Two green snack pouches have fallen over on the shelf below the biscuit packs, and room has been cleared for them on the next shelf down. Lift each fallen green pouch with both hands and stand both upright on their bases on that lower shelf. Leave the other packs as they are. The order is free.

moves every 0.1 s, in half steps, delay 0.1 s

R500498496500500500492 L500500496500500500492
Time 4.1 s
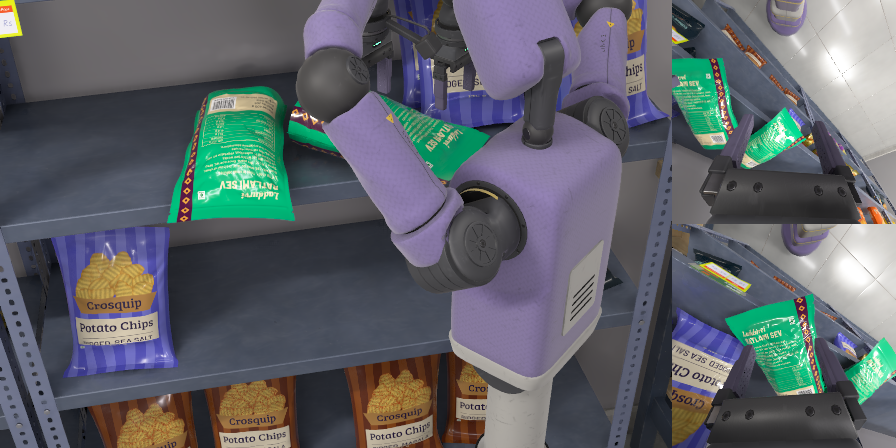C536 R539686588500600500435500424068e594649585 L502660541500600500435500424068e493625487

R496502491499502502500 L503500495500500496500
R487506486498504504500 L506502492501498489500
R467516477492510507492 L513506491504496475492
R443530462486520515500 L522508491506494458500
R427538449481526520491 L526506493505490446494
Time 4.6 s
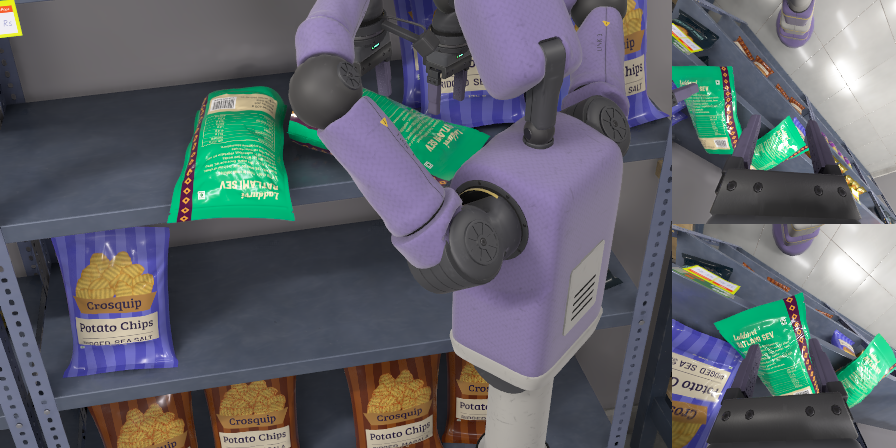C536 R533689585496600495431494428054e592648586 L505662541514599502438510423052e490627486

R421540444476528521500 L529500497504486439500
R421540440469530520500e458506508 L528492498503482437500
R424538437466532519500 L525486499500482437500
R430534435464532518500 L520480501498480438500e469538491
R433530432461532516500 L512476504498478438500e471540487
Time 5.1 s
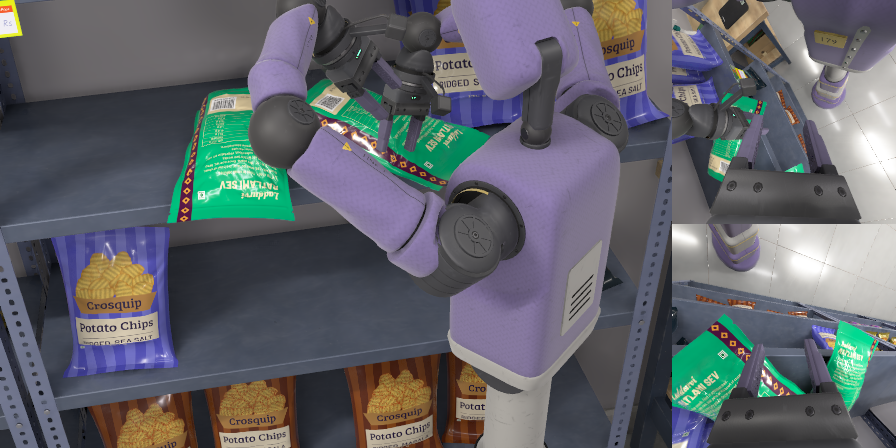C536 R510701568473592472417463459045e579651588 L512659542569571511470542414046e478638481

R438526432457534514500 L502476505495476439500e471544487
R440522433456534511500 L492476507492474440500e474544489
R441518434453534508500 L483476512492474440500
R443514435450534506500 L477476515491474442500
R449510438448534505500 L469480518489474443500
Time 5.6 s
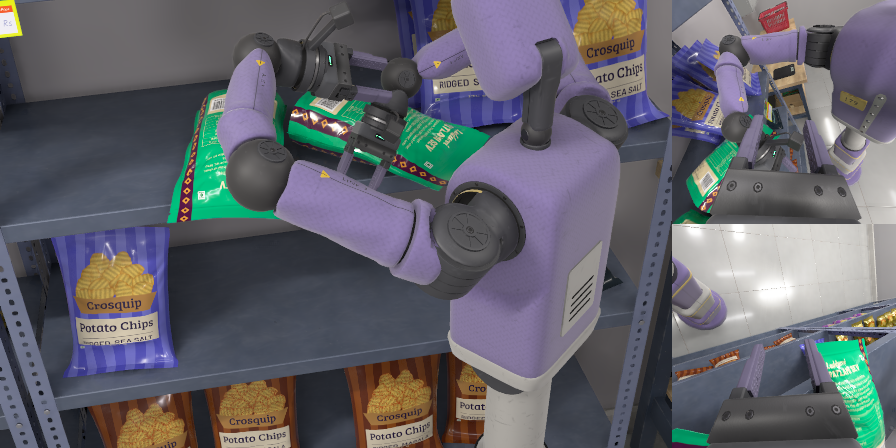C536 R493708551453572448415448506045e568659590 L508653546593525528517540410046e471650476

R453506442446536504500 L461486519486472444500
R457502449445536501500 L456494520485472445500
R460498455445534499500 L451500522485474445500e490538493
R464496461443532498500 L445506524482474446500
R466496469441532497500 L441514524482474448500
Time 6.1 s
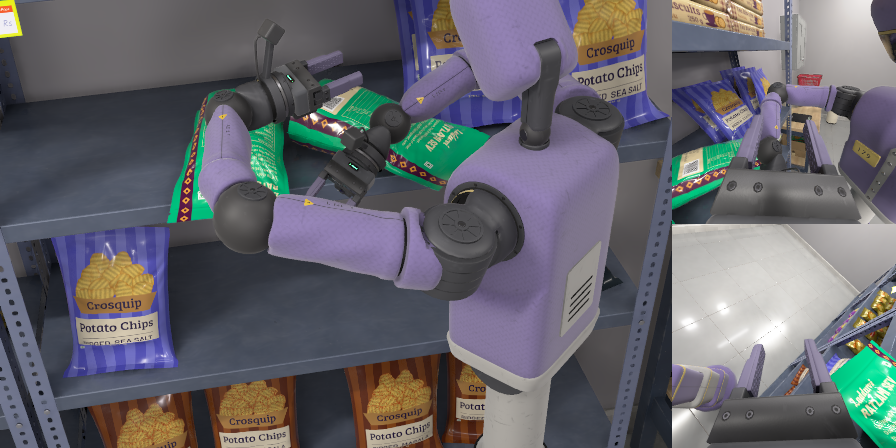C536 R480708538434542437424465556045e561672589 L494652552584482551553507416046e467661472

R470496476442532495500 L439522523481474450500
R473494482440532494500 L437530522480476452500
R476494490440532494500 L436538519482476452500
R479496496441530492500 L435546517482476452500
R481498502443530493500 L436552515479476453500e500532500
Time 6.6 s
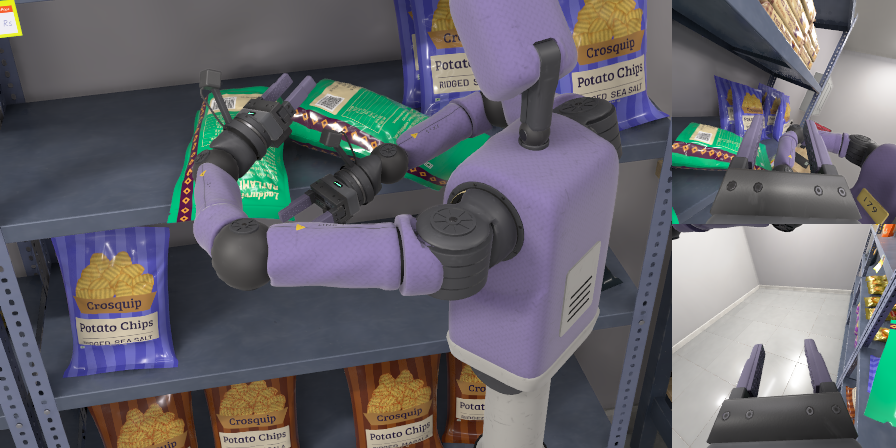C536 R472708534418512444445510583045e560692586 L475661558555460573564464432046e466673469

R483500507443530493500 L439558514479478453500e502528501
R487502512443528493500 L441566510481478454500
R491506518443528493500 L440572508480478456500
R495510522441530492500 L444578505480478456500
R498514526441530492500 L448582501480478456500
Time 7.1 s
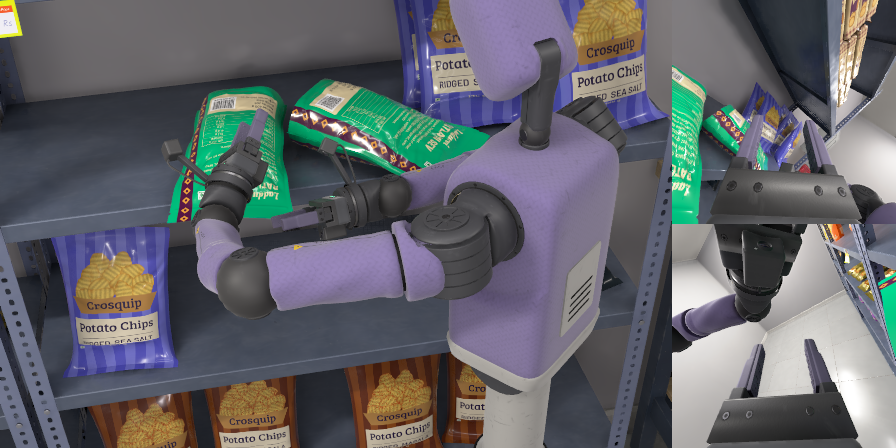C536 R467709538406494468470559575045e565713574 L457681561520459589551426455046e467682468

R502518528443530493500 L453586496479480458500
R504522531443530493500 L454592493479480458500e507526504
R510528534445532494500 L459596488480480456500e508528506
R513534536445534494500 L464600486480478456500e509530505
R518536536446532495500 L471598483480480461500
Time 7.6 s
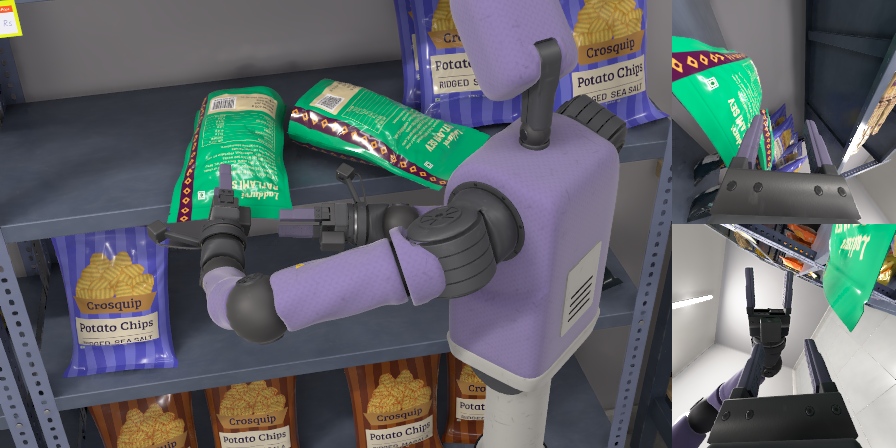C536 R468717548400492502493592538045e571728554 L443707558487476596521404479046e469691467

R520536535451532495500 L477592479481482463500
R519530528462526496500 L484572483486486470500
R514518516477516497500e499506457 L493544487491490482500
R509508509489508499500 L498520495496494491500
R505502503
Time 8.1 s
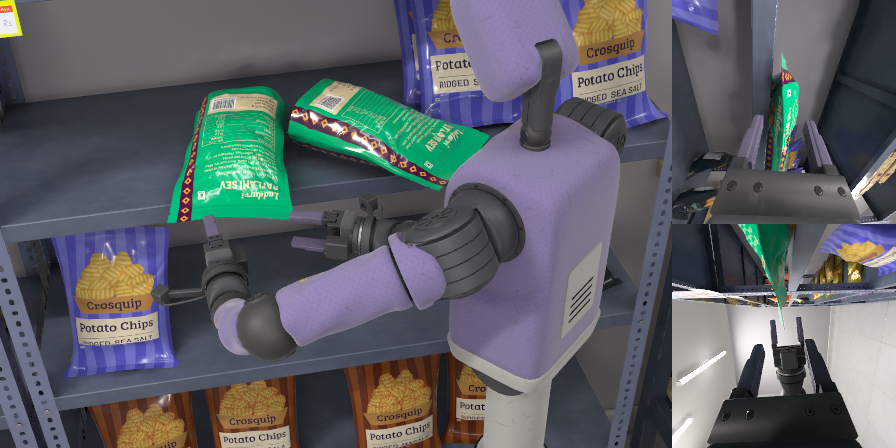C536 R471724554403499523501600509045e574732539 L439724554473491596500400491046e471696467

hold
hold
hold
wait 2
R505496498 L509496500
R507494499 L512494499
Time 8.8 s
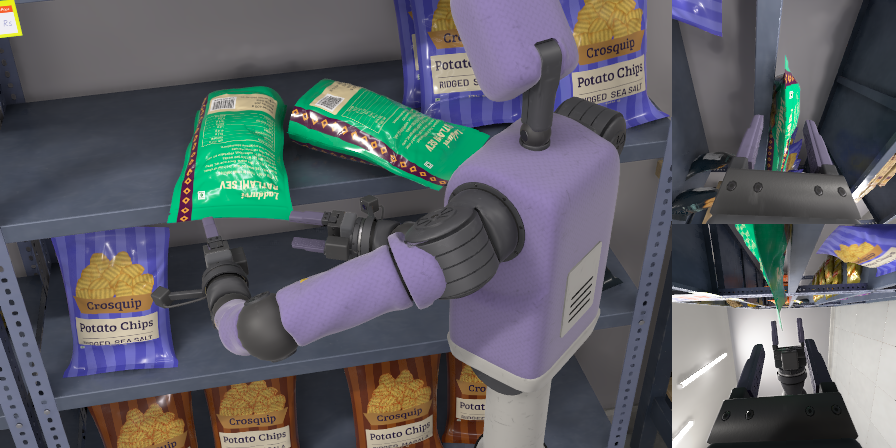C536 R471724554403499523501600509045e574732539 L438724554472492596499400491046e471696467

hold
hold
L504498500
hold
R504500502 L505498503
R502500505 L504498506
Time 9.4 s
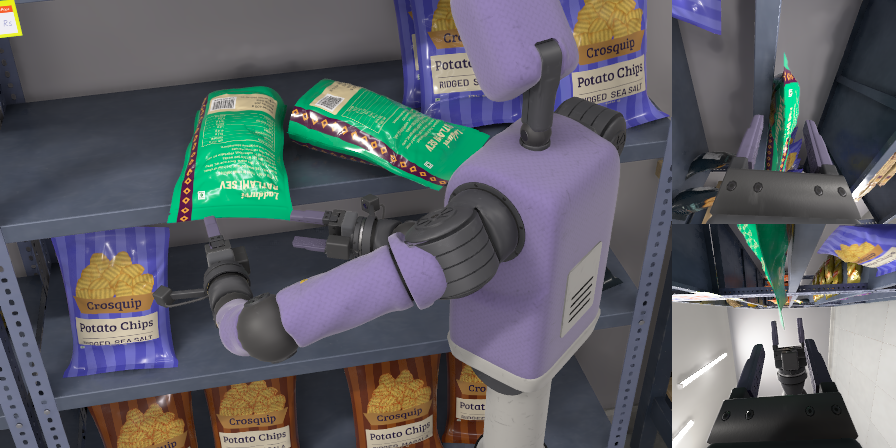C536 R472723554403499523501600509045e574732539 L439724554472492596499400491046e471696466

R495498515 L502496519
R486498527 L502496537
R482498536 L500494549498500499500
R477498540 L498494557
R476496539 L501492556
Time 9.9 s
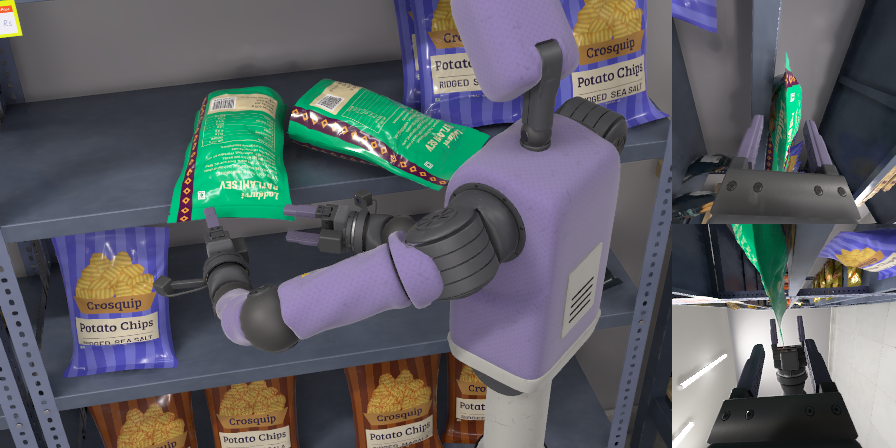C536 R468723559403498523500600509045e570731543 L438723562473492596499400491046e472697473

R477494536 L501492552
R485494526 L502492539
R492496516 L504494522
R499498506 L506496510
R502498501
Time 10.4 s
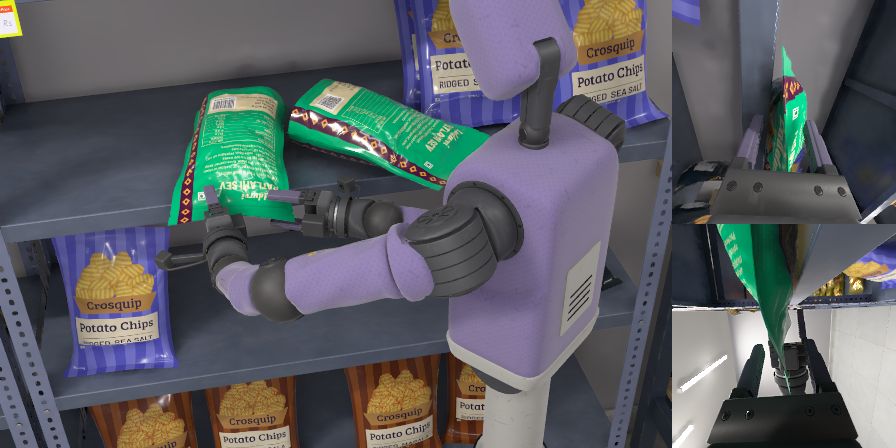C536 R462723568403499523501600509045e564728550 L437722575473492596499400492046e474698486

hold
L505496498
R504498500500500500460 L505496498500500500460
R504498500500500500460 L505496498500500500460
R504498500500500500460 L505496498500500500460
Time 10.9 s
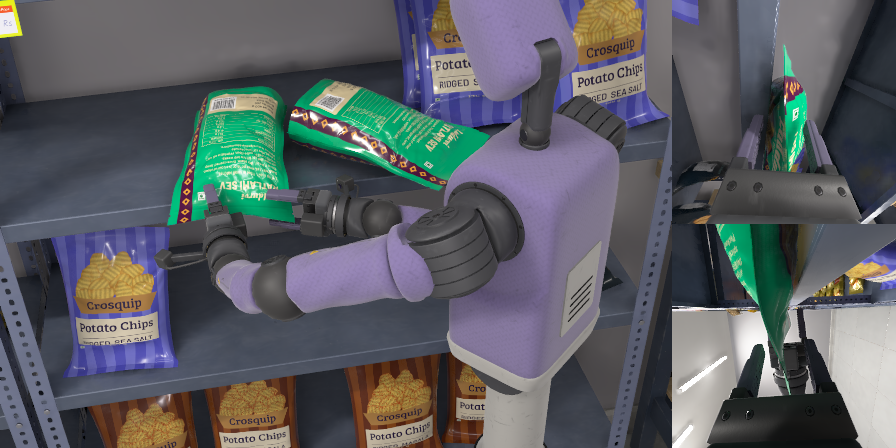C536 R461723568403499523501600509038e564728550 L437722575473492596499400492046e474698486

R504498500500500500469 L507496499499500502460
hold
hold
hold
hold
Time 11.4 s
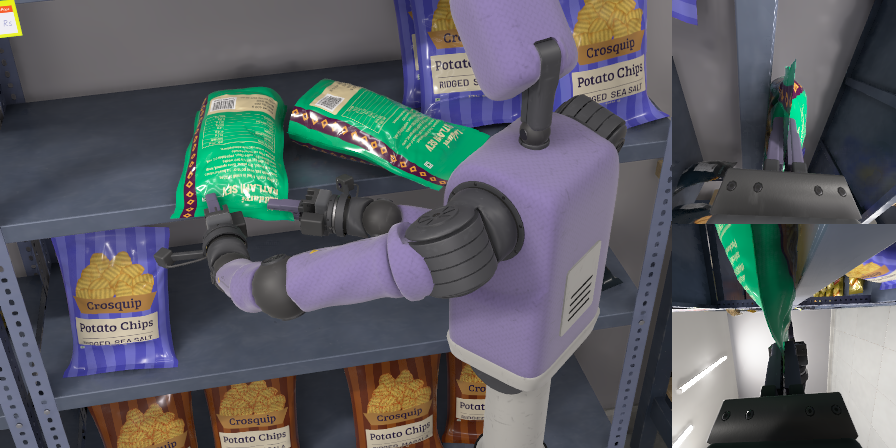C536 R461723569403499523501600509002e564728550 L437722575473492596499400492002e474698487

hold
hold
hold
hold
L505498498
hold
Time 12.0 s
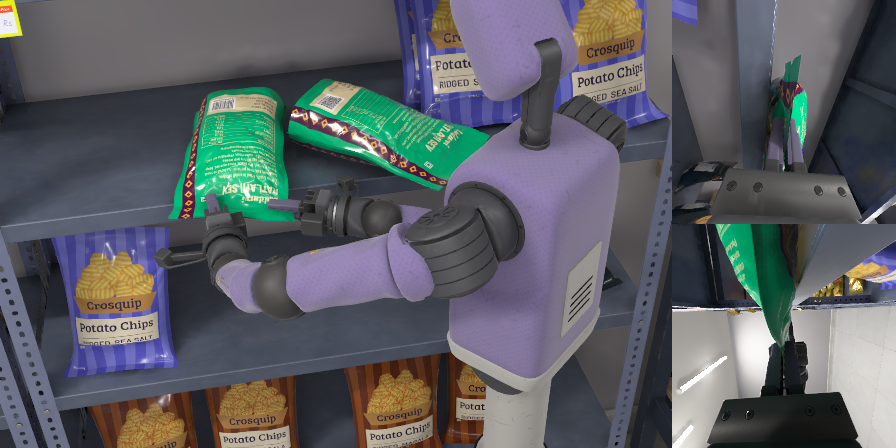C536 R461723568403499523501600509002e564728550 L437722575473492596500400492002e474698487

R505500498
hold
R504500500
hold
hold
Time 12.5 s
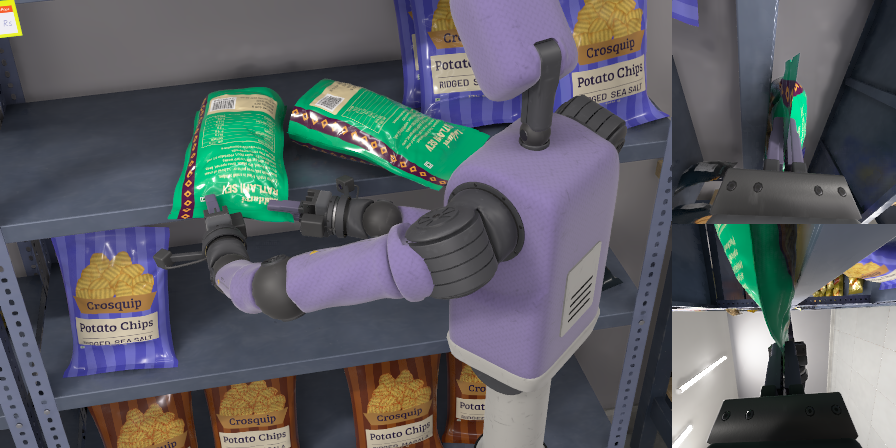C536 R461723568403499523501600509002e564728550 L437722575473492596500400492002e475698487

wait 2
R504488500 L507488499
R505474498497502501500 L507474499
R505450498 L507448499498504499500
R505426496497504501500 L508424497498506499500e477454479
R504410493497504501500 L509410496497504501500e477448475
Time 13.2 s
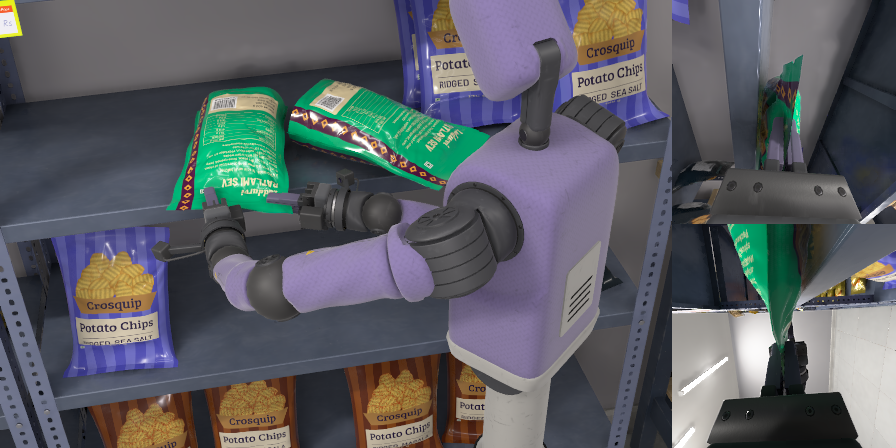C536 R461715568403499524501600508002e563726554 L436714575474493596499400493002e471692482

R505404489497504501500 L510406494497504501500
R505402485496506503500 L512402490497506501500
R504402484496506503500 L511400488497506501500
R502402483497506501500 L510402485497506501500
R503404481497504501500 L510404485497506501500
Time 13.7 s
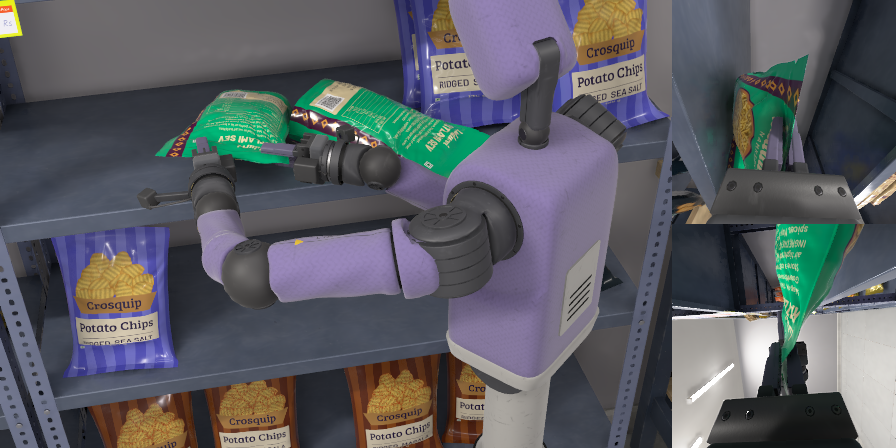C536 R461692566404499529501600504006e555721558 L437691574478496598499400496004e467682475

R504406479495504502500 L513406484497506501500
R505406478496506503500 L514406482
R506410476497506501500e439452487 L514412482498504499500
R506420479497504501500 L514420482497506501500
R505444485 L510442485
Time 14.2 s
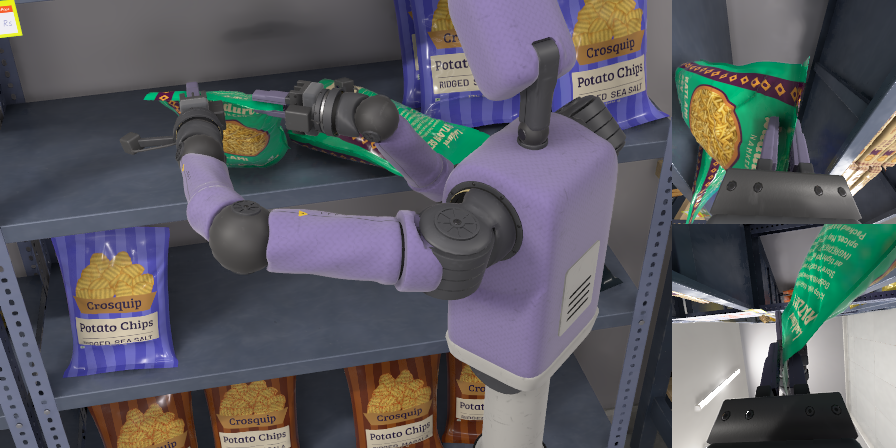C536 R461666560406500534500600501005e539710557 L437666569483499599499400499008e467661470

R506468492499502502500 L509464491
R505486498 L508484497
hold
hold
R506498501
